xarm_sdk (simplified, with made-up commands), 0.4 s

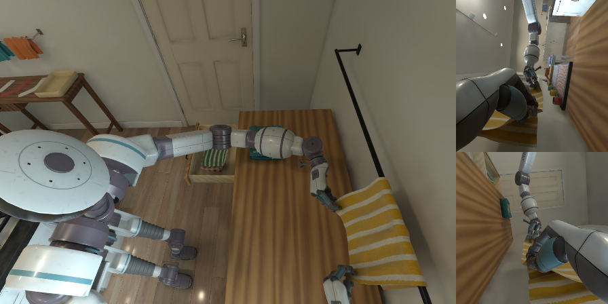R 914 -93 1005, 58 63 -52, -48 78 41, 0, tips 20 50 154, 31 66 155, 5 63 155. L 912 147 1008, 62 -60 -50, 45 80 -40, 0, tips 19 -47 154, 30 -63 155, 6 -62 155. Base. Camera 627 -219 1886, -15 57 -81, 99 10 -12
right.set_servo_cartesian([914.1, -93.1, 1004.8, 141.9, 49.0, -178.8])
right.set_gripper_position(0)
right.move_thumb(20.2, 49.8, 154.0)
right.move_index(30.9, 65.8, 155.1)
right.move_middle(4.8, 62.8, 155.2)
left.set_servo_cartesian([912.4, 147.0, 1008.0, -141.6, 50.3, -178.3])
left.set_gripper_position(0)
left.move_thumb(19.2, -47.5, 154.1)
left.move_index(30.4, -63.0, 155.0)
left.move_middle(6.1, -62.1, 154.9)
base.move(0.0, 0.0, 0.0)

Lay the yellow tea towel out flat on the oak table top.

right.set_servo_cartesian([875.2, -96.5, 1035.2, 140.8, 37.9, -179.0])
right.move_thumb(23.7, 73.1, 145.4)
right.move_index(29.4, 51.7, 149.3)
right.move_middle(6.7, 54.9, 150.5)
left.set_servo_cartesian([873.3, 148.0, 1040.1, -140.6, 39.2, -178.1])
left.move_thumb(23.3, -70.2, 146.4)
left.move_index(28.9, -47.7, 149.2)
left.move_middle(6.6, -55.5, 151.6)
base.move(0.1, 0.0, 0.0)
